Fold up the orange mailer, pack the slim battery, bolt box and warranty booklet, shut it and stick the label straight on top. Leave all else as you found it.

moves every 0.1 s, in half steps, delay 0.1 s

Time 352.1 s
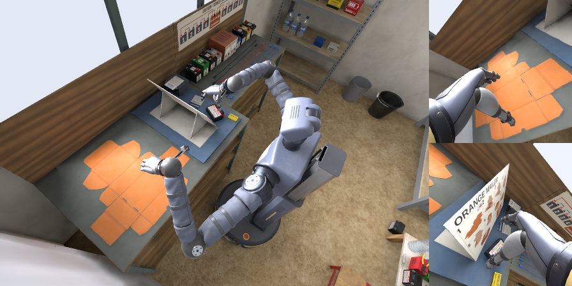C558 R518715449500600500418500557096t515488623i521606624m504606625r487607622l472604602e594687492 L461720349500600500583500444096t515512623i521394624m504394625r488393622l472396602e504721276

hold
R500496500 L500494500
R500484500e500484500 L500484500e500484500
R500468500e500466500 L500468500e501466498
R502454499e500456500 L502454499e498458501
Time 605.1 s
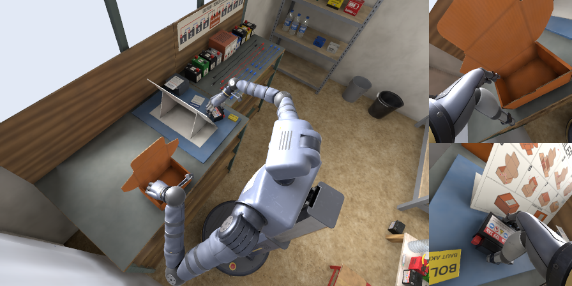C558 R529766478493600496414492450080t517498624i521593625m504593625r487593622l472594608e615702451 L467739330501600499579499439096t516512623i521394624m504394626r487393621l472395602e490742254

Rt499550493r501493500l500497501
hold
hold
hold
Rt498550493m501486499l501496501
hold
hold
Rt497550492
hold
hold
hold
hold
Rt496550493
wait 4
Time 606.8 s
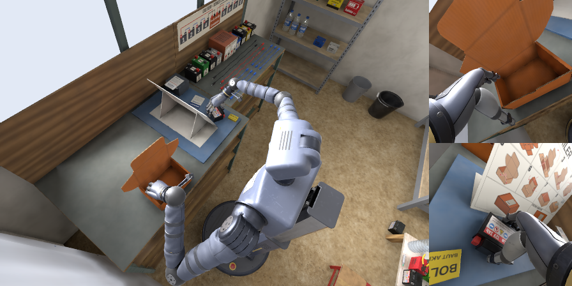C558 R530766478493600497414492450080t516498624i521593625m504593625r488593621l473593608e615702451 L467739330501600499579499439096t516512623i521394624m504394626r487393621l472395602e490742254

hold
hold
hold
hold
Rt495550492l500496501
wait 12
Rl499497501
hold
hold
hold
hold
hold
hold
hold
R500490500
R499480498501498498500
R498460499
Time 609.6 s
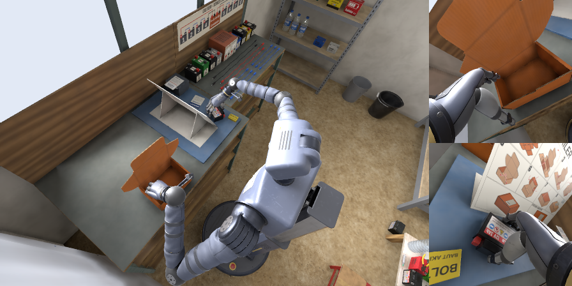C558 R530766478494600497414493450080t515498624i521593625m504593625r488593621l472594608e615702451 L467739330501600499579499439096t516512623i521394624m504394626r487393621l472395602e490742254

R498446499
R499452498
R501474498
hold
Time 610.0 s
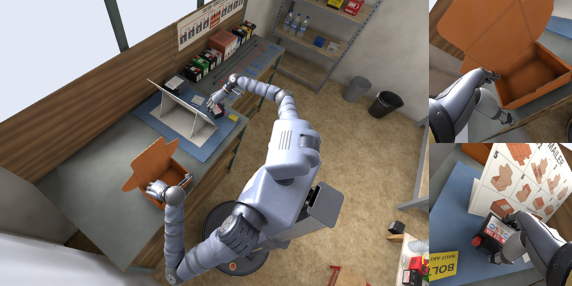C558 R530758478494600497414494450080t515498624i521593625m504593625r488593621l472594608e616699452 L467739330501600499579499439096t516512623i521394624m504394626r487393621l472395602e490742254

hold
hold
hold
R501490496
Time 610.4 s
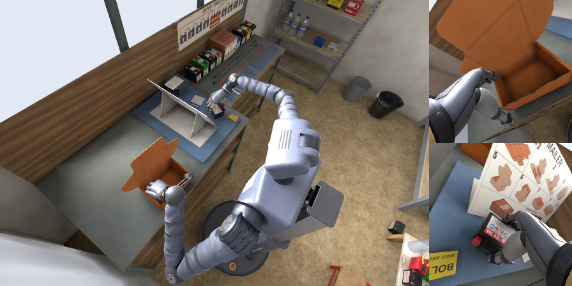C558 R529759478494600497414493450080t515498624i521593625m504593625r488593621l472594608e616699452 L467739330501600499579499439096t516512623i521394624m504394626r487393621l472395602e490742254

R500490494
R499490496
hold
hold
R501492498
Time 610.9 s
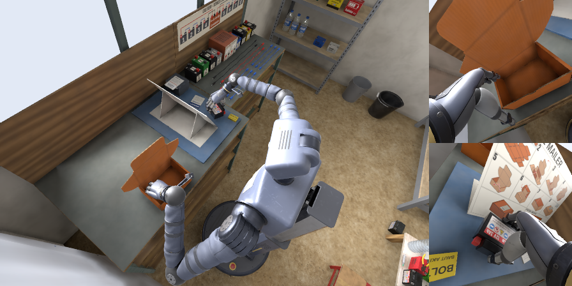C558 R529758477494600497414493450080t515498624i521593625m504593625r488593621l472594608e616699452 L467739330501600499579499439096t516512623i521394624m504394626r487393621l472395602e490742254

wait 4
R501488498 L501496498
R501478498e500480500 L501484498e500484500
R500462500e500464500 L501470498e502468499
R502450499t497549493m501486499l499497501e500456500 L501458498e500458500
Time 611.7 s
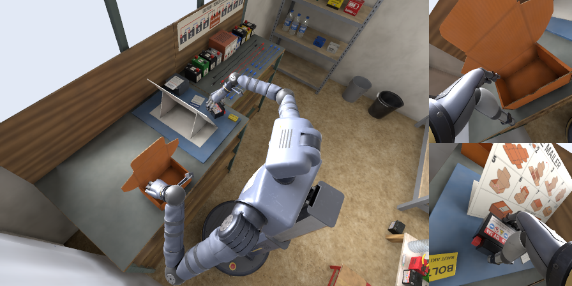C558 R529753478494600497414493450080t515498624i521593625m504593625r488593621l472594607e616695452 L467734330501600499579499439096t516512623i521394624m504394626r487393621l472395602e490739255

R503442495e502454501 L501448496e495456505
R501442496e502454501 L501448498e495456505
R499446498e500456500 L501454498e497456503
R500452500e500458500 L501460498e500458500
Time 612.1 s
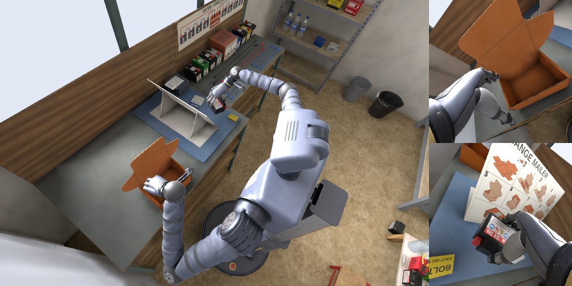C558 R529744477494600497414493450080t515498624i521593625m505593625r488593621l472594608e616686452 L467725330501600499579499439096t516512623i521394624m504394626r487393621l472395602e489729256

R502454499e500458500 L499460498e501460498
R501452498e502456499 L501460498e502458499
R501450496e502454499 L501456496e500458500
R501450498e502456499 L501458496e500458500
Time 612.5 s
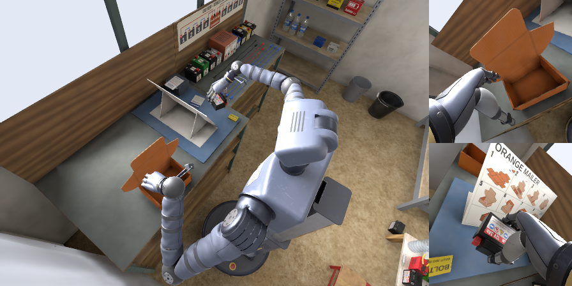C558 R529735477494600497414493450080t515498624i521593625m505593625r488593621l472594608e616676452 L467716330501600499579499439096t516512623i521394624m504394626r487393621l472395602e489720255

R501452498e500458500 L501460498e502460499
R501458498e500458500 L501466498e505460495
R499470498e498466501 L501478498e508468492
hold
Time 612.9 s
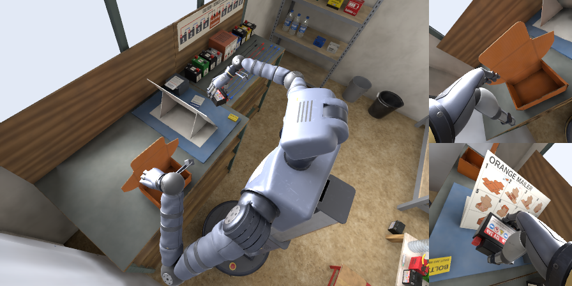C558 R529727478494600497414493450080t515498624i521593625m505593625r488593621l472594607e616668452 L467708330501600499579499439096t516512623i521394624m504394626r487393621l472395602e490712254

L499498498
L499498498
Rt498549493l500498501
hold
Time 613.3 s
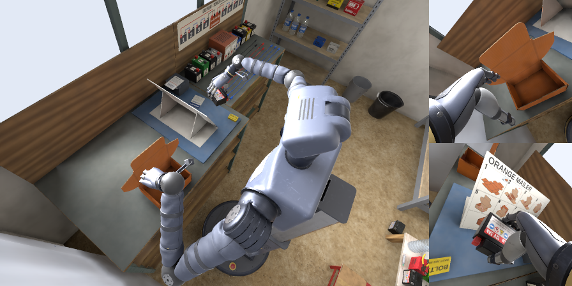C558 R529727478494600497414493450080t515498624i521593625m505593625r488593621l472594607e616668452 L467708330501600499579498439096t516512623i521394624m504394626r487393621l472395602e490711254

hold
Rl500499500
hold
hold
Rt499549493l499498501
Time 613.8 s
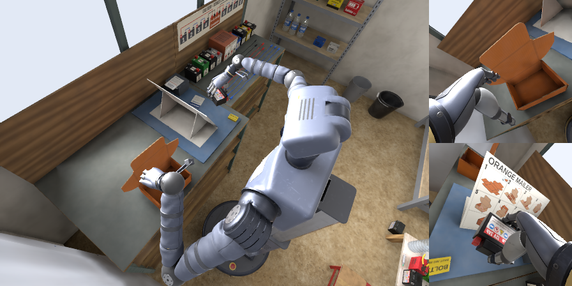C558 R529727478494600497414493450080t515498624i521593625m505593625r488593621l473595607e616668452 L467708330501600499579499439096t516512623i521394624m504394626r487393621l472395602e490711254

hold
hold
Rm500486499l499499500
hold
hold
Rt500549493l499498501
hold
hold
Rl500499500
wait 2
Rl499498501
hold
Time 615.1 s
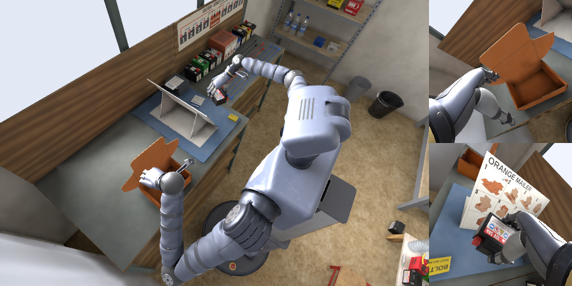C558 R529727478494600497414493450080t515498624i521593625m504593625r488593621l472594607e616668452 L467708330501600499579499439096t516512623i521394624m504394626r487393621l472395602e490711254

hold
Rl499499500
hold
hold
Rt500549493l500498501
hold
hold
Rl499499500
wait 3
Rl499498501
R508490483
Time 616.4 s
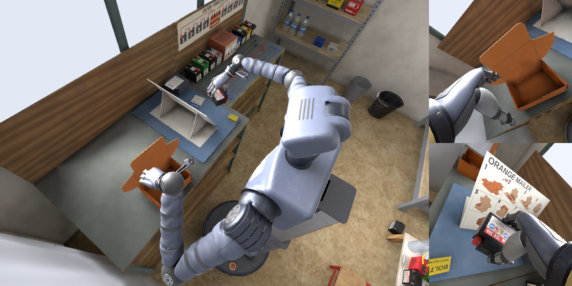C558 R529727478494600497414493450080t515498624i521593625m504593625r488593621l472594607e616668452 L467708330501600499579499439096t516512623i521394624m504394626r487393621l472395602e490711254

R523488450500498500500
R536490419500496500500i499474499l500499500
R541492403500494500500
R543496401500494500500
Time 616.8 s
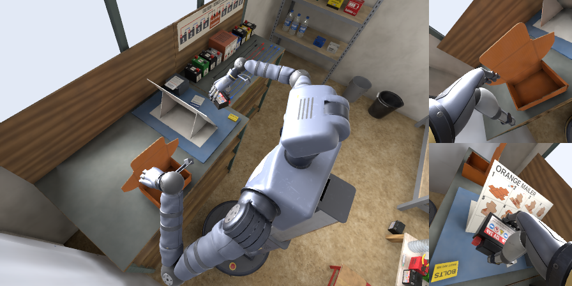C558 R534727466494600497415494448080t515498624i521593625m504593625r488593621l472594607e628664450 L467708330501600499579498439096t516512623i521394624m504394626r487393621l472395602e490711254

R543498403500494500500
R541500403498494501500
R541500403498494501500
R541500403498494501500
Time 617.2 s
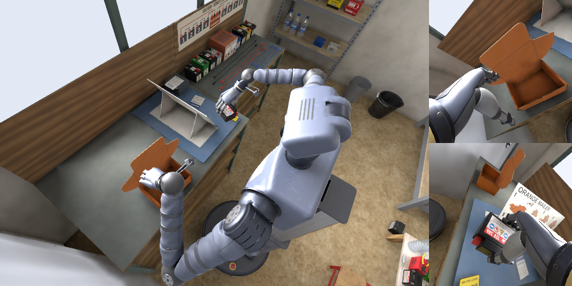C558 R544728444494600497417493444080t516498624i520593625m504593625r488593621l472594607e640658446 L467708330501600499579499439096t516512623i521394624m504394626r487393621l472395602e490711254

R541500403500494500500
R535500401500492500500
R519502399498492501500
R497504399498494501500
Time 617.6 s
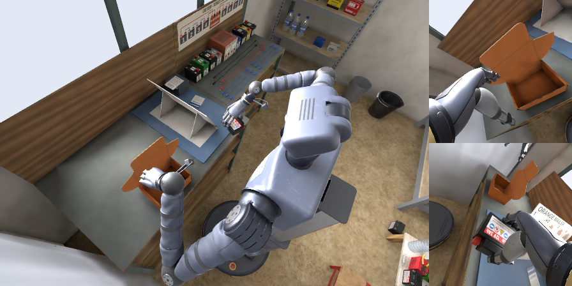C558 R552730423494600497420493440080t516498624i520593625m504593625r488593621l472594607e645654443 L467708330501600499579499439096t516512623i521394624m504394626r487393621l472395602e490711254

R466504408500494500500
R442504419500492500500e434560525
R424504430500492500500e416568526
R418506438500494500500e403570519
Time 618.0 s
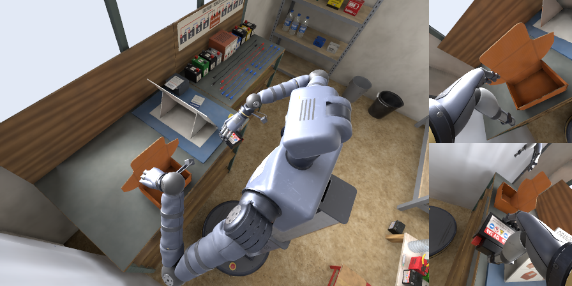C558 R543732404495600496424493436080t516498624i520593625m504593625r488593621l472594607e632666448 L467708330501600499579499439096t516512623i521394624m504394626r487393621l472395602e490711254

R415504441498496501500e399568512
R417504440499494502500e399562503
R415502441501494502500e395556496
R415504441501494502500e393548488
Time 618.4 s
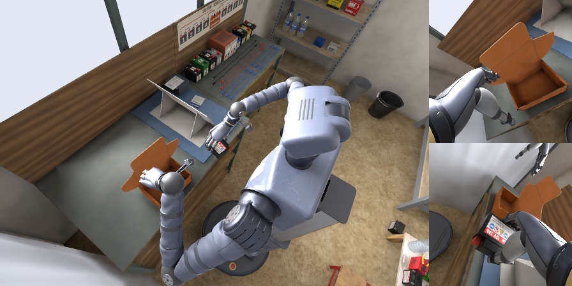C558 R524735391495600495427493433080t516498624i520593625m504593625r488593621l472594607e609680449 L467708330501600499579499439096t516512623i521394624m504394626r487393621l472395602e490711254

R415504443501494502500e395542480
R417504442500494500500e399536472
R417502442500494500500e400530468
R417504440501494502500e402524463
